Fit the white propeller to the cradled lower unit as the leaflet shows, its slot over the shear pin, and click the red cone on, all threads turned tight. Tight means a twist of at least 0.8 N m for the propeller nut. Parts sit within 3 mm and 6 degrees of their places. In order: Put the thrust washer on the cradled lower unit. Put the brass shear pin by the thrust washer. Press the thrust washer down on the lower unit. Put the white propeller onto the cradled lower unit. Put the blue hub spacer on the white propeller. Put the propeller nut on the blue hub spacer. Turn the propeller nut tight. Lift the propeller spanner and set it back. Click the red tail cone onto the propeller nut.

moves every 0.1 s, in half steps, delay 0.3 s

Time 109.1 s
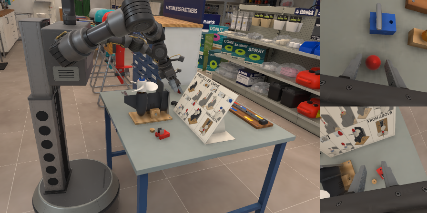C525 R528606533541591510523500403034e483515474 L554668694553582521537500407052e465577683

hold
L500498500500500500460
L500498500500500500460
L500500500500500500460
L500500500500500500460
L500500500500500500490
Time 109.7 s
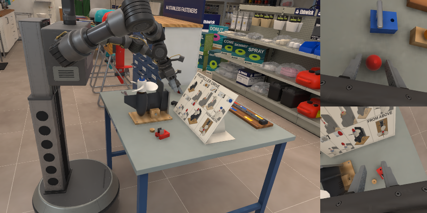C525 R528606533541591510523500403034e483515474 L554669694553582521537500407044e465577683

L500500500500500500490
L498500500500500500490
hold
L500500500
hold
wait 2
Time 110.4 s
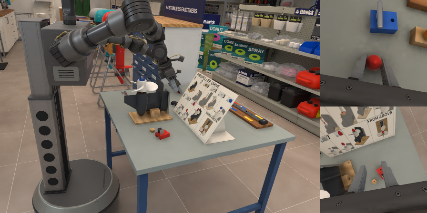C525 R528606533541591510523500403034e483515474 L554669694553582521537500407033e465577683

hold
L492494487500502500500
L483486473500504502500
L469474455501512504500
L458466439501520508500
L454458427502528512500
L451454424503532516500
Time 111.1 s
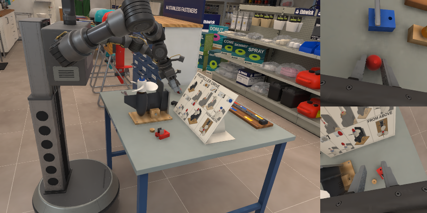C525 R528606533541591510523500403034e483515474 L552667691553582520535501406033e464574686

L452454425501536516500
L454454425501538514500
L454452427501540514500e495446507
L452450427500540512500e495444505
L452448427500540512500
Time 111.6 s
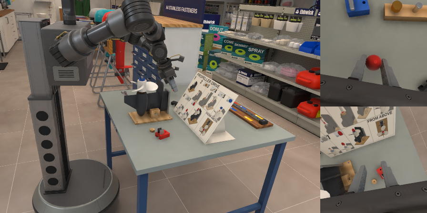C525 R528606533541591510523500403034e483515474 L541657673548587509510505401033e461561692

L454448427500538510500
L454448427498540511500
L454448427498540509500
L454448427497540507500
L454448427497540507500
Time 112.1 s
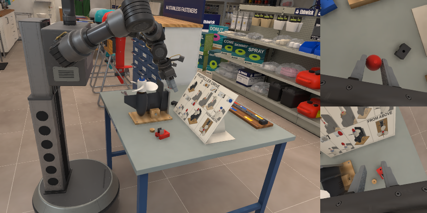C525 R528606533541591510523500403034e483515474 L530644655541591495477505403033e460549693

L454448429497540505500
L454446429495540505500
L454446427494540503500e495458493
L454446429494540503500
L454446429494540501500
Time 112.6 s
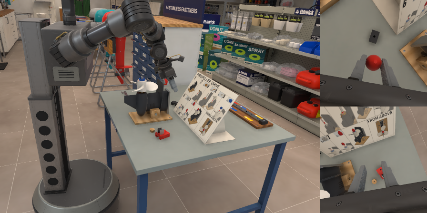C525 R528606533541591510523500403034e483515474 L519632638532593480446501416033e458539692

L452446429492540499500
L452446427492540499500
L452446427491540498500
L454448427491540498500
L454448427489538496500
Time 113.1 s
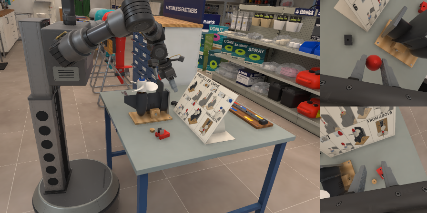C525 R528606533541591510523500403034e483515474 L507619620522591466421497439033e457531690

L454450427489538496500e501476486
L452452425489538494500e503476481
L449454424487538494500e506480479
L449458424487536494500
L454466429489532494500
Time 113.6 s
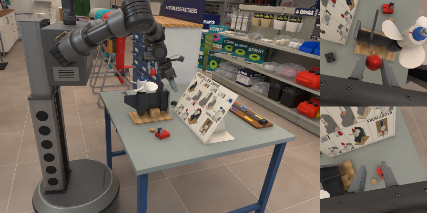C525 R528606533541591510523500403034e483515474 L496606602512588454405496469033e458525686

L460478436491526494500
L471490452493516497500
L480496469496508499500
L491500485
hold
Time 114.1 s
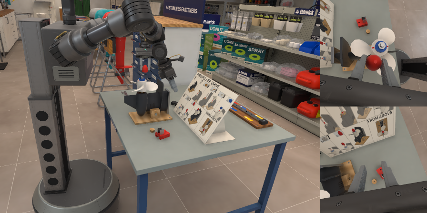C525 R528606533541591510523500403034e483515474 L485598585503583444400500495033e461523680

hold
hold
L500500488
L500502476
L499506464
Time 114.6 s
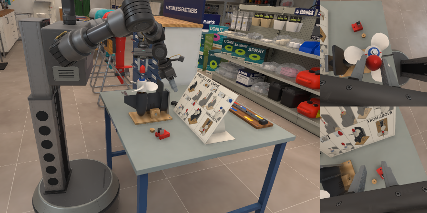C525 R528606533541591510523500403034e483515474 L483598582502582443400500497033e461523679

L501512461
L501522471
L500530488498500498500
L500532498
L498528502e506514497
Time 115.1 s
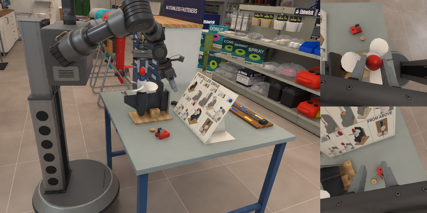C525 R528606533541591510523500403034e483515474 L483600575501582443400500497033e466524672

L500524502
L500520500
L500524500502500502500
L500528500
L500528500
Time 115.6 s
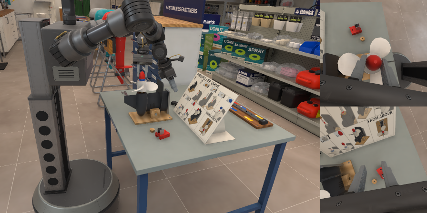C525 R527606533542590510523500403034e483515474 L483605574503581442400501497033e467528673

hold
hold
L500524500
L500520500
L500512500
L500504500
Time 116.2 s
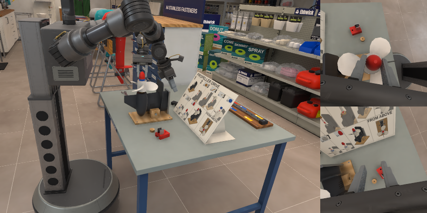C525 R527606533542590510523500403034e483515474 L483605574503581441400501497033e467528673

L500500500
L500496500
hold
hold
L500500500500500500500
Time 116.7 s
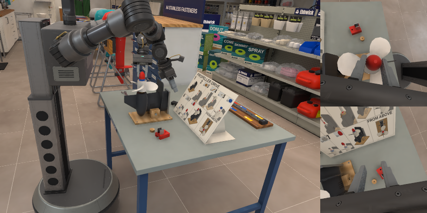C525 R528606533541591510523500403034e483515474 L483605574502581442400500497033e467528672

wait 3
L500500500500500500520
hold
hold
L498500500
hold
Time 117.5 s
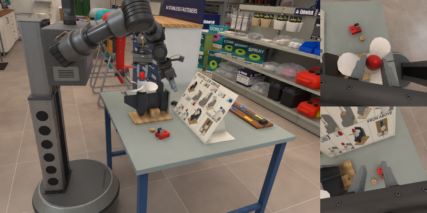C525 R528606533541591510523500403034e483515474 L483605574502582442400500497038e467528672

L499492504
L500480512
L500464522
L500448531
L501432536
L503418538
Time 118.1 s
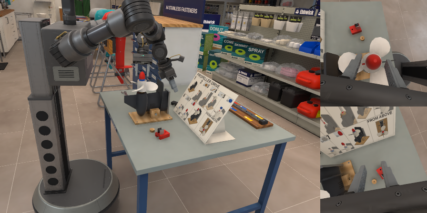C525 R528606533541591510523500403034e483515474 L483603575502582442400500497053e466527673

L507412537
L512410532e455450520
L514418530
L513432524
L510452519
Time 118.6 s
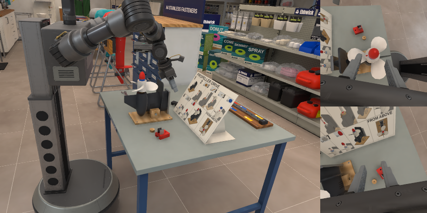C525 R528606533541591510523500403034e483515474 L484584585502582442400500497053e455515683

L506470511
L503486506
hold
hold
hold
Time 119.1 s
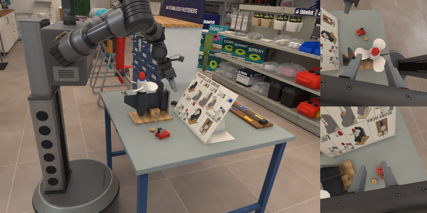C525 R528606533541591510523500403034e483515474 L486571590502582442400500497053e450510684

hold
hold
hold
hold
hold
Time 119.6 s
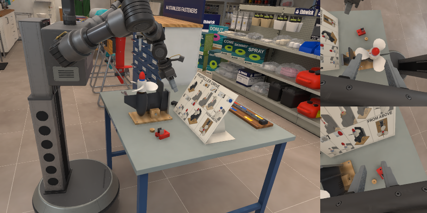C525 R528606533541591510523500403034e483515474 L487571590502582442400500497053e450510684

hold
hold
hold
hold
hold
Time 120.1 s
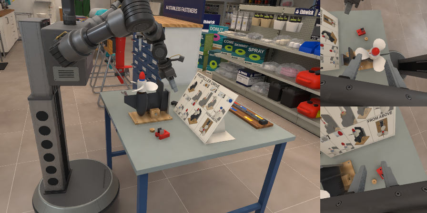C525 R528606533541591510523500403034e483515474 L487571590502582442400500497053e450510684

done
